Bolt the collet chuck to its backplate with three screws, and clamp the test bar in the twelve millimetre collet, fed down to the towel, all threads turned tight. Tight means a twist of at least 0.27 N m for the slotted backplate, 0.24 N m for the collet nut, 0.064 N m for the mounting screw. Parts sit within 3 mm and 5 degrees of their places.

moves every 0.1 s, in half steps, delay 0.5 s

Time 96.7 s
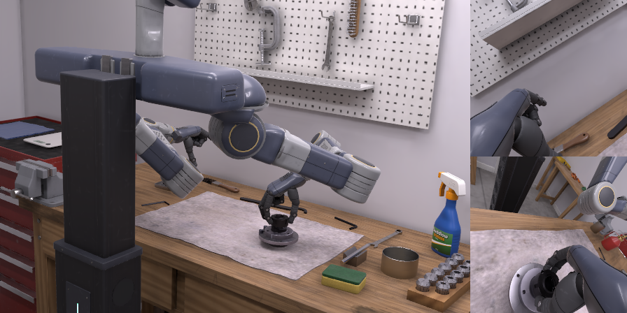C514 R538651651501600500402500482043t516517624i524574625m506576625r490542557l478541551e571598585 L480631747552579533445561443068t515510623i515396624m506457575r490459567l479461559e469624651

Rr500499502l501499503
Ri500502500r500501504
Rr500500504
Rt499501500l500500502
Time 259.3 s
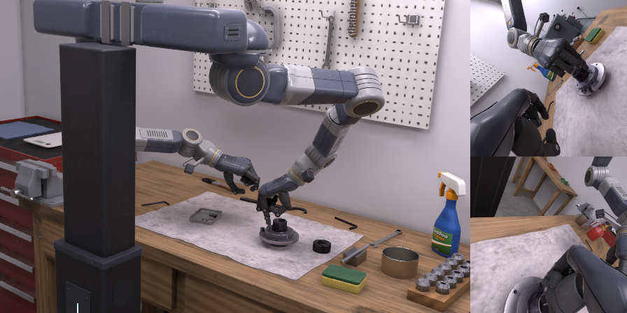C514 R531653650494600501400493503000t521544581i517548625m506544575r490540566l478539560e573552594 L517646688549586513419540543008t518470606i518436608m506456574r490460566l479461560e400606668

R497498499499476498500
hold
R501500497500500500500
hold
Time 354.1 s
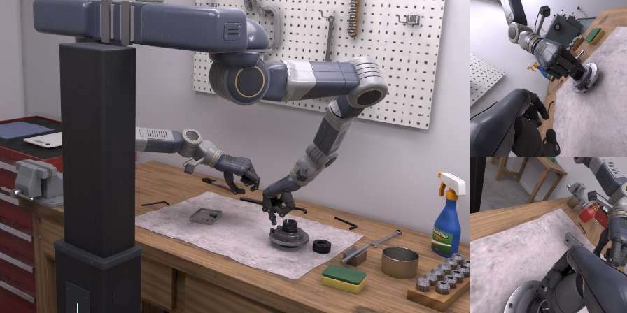C514 R534653651500600501403500523000t521544580i517548625m506543574r490540566l478539560e573549594 L517646688549586513419540543008t518470606i518436608m506456574r490460566l479461560e401606668

R497498499498462501500
R497500499500492500500
hold
R499500498
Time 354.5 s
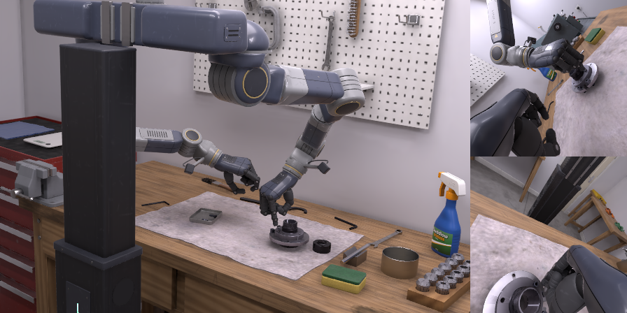C514 R535653651500600501427501431000t521544580i517548625m506543574r490540566l478539560e560556614 L517646688549586513419540543008t518470606i518436608m506456574r490460566l479461560e400606668

R507504495
R517510489
R519512488
R508510493
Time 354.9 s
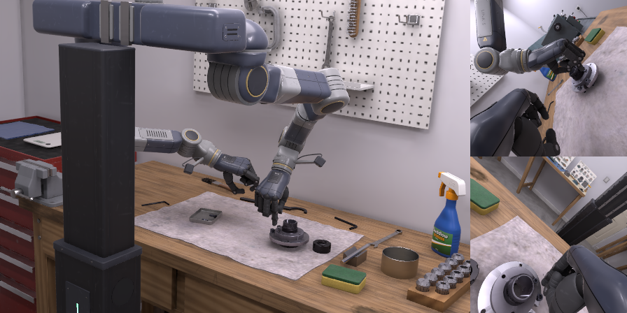C514 R534653651500600500449500414000t521544580i517548625m506543574r490540566l478539560e557556617 L517646688549586513419540543008t518470606i518436608m506456574r490460566l479461560e400606668

R500510494
R496514491
R497516493500530500500e515528474
R500516496500578500500i499505502e539534441
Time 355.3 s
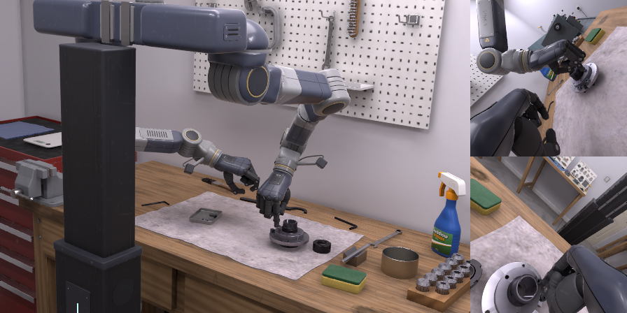C514 R536654650500600500449500414000t521544580i517548625m506543574r490540566l478539560e558557617 L517646688549586513419540543008t518470606i518436608m506456574r490460566l479461560e401606668

R504514498502608499500e551524419
R504514498500616500500
R503514497500616500500i499507503
R503514497500616500500i499508503
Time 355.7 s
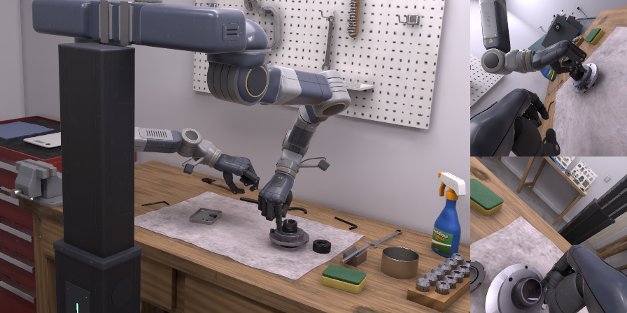C514 R536655649500600500449500414000t521544580i518544623m506543574r490540566l478539560e558557616 L517646688549586513419540543008t518470606i518436608m506456574r490460566l479461560e401606668

R504514498500618500500i498509503
R503514497500618500500i498512504
R503514497500610500500i498511504
R500514496501600502500i498514504
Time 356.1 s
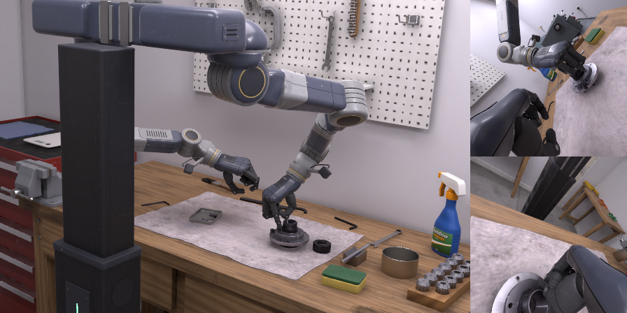C514 R536655649500600500402500479000t521543580i518542622m506543574r490540566l478539560e571560594 L517646688549586513419540543008t518470606i518436608m506456574r490460566l479461560e401606668

R497512497502590504500i498513504
R498512496501570502500e487456559 Le503500501
R498512496500552500500i498513505e493490531
R500512494497546499500i497515505e497508514
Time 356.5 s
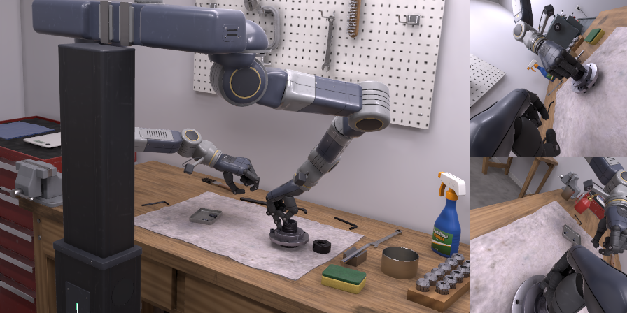C514 R537655650501600499416501554000t521543580i518542622m506543574r490540566l478539560e576557580 L517646688549586513419540543008t518470606i518436608m506456574r490460566l479461560e401606668

R499512492498544501500e498522505
R498512494500542500500i497516505e501534493
R498504494500530500500i497516505e504524488
R496490491498514501500i497516505
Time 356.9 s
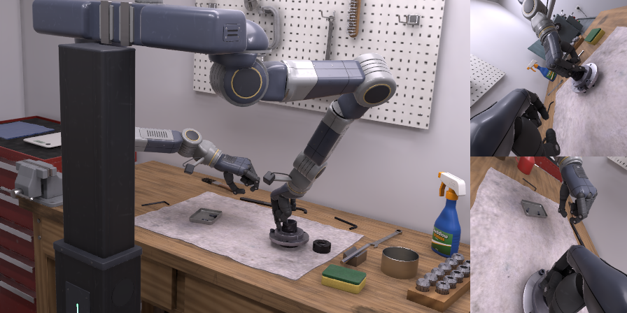C514 R538656650499600501466499594000t521544580i518542622m506543574r490540566l478539560e576543587 L517646688549586513419540543008t518470606i518436608m506456574r490460566l479461560e401606668

R496486495500474500500i498515504
R496492502502422499500i499509502
R497496499500392500500i501494499
R498498496500384500500
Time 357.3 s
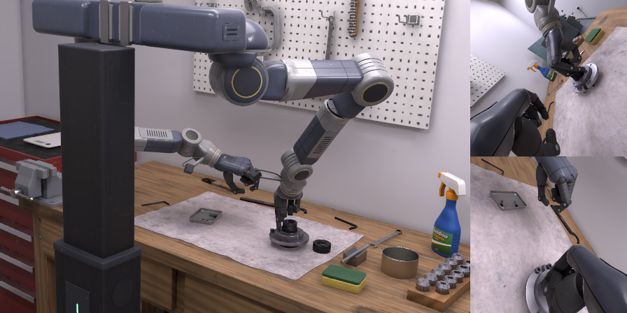C514 R538655649500600500499500600000t521544580i518543622m506543574r490540566l478539560e575545588 L517645688549586513419540543008t518470606i518436608m506456574r490460566l479461560e401606668

R499498498500384500500
R497498499500384500500i501494498e491548530
R498498501498384501500e483560544
R497500499497384499500e472554563
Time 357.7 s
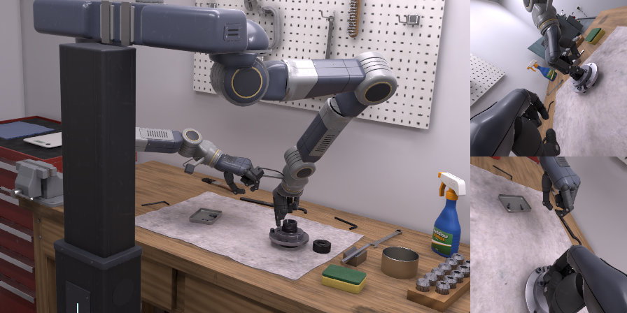C514 R538654649500600500467500594000t521544580i516560627m506543574r490540566l478539560e576542585 L517646688549586513419540543008t518470606i518436608m506456574r490460566l479461560e401606668

R496500500500384500500i500498500
R496500500498384501500i500499500
R494498500497384499500i500500501e442516591
R493498499500384500500
